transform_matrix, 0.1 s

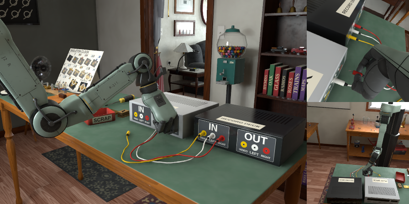R 568 272 39, -5 41 -91, 64 -69 -35, 0, tips 22 42 128, 25 66 130, 8 54 76, -14 51 67. Base. Camera 566 -686 405, -4 97 -26, 100 3 -1
matrix: 0.770 0.635 -0.054 0.568 0.598 -0.691 0.406 0.272 0.220 -0.345 -0.912 0.039; gripper: 0.000; thumb: 0.022 0.042 0.128; index: 0.025 0.066 0.130; middle: 0.008 0.054 0.076; ring: -0.014 0.051 0.067
base: 0.000 0.000 0.000

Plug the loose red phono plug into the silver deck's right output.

matrix: 0.782 0.622 -0.045 0.576 0.583 -0.704 0.406 0.281 0.221 -0.344 -0.913 0.032; thumb: 0.023 0.053 0.123; index: 0.027 0.057 0.126
